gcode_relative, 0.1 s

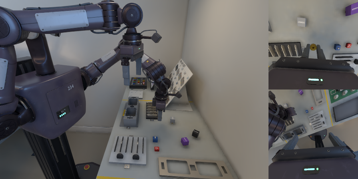R 437 80 355, 0 0 -100, 0 -100 0, 110. L 524 247 66, 0 0 -100, 17 -98 0, 24. Base. Camera 629 -380 536, -34 84 -43, 93 37 -2

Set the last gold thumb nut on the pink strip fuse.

T1 G91 G1 X-0.1 Y-0.3 Z0.1
T2 G91 G1 X-7.4 Y12.6 Z14.4 A0.0 B-0.1 C2.5 S0.4
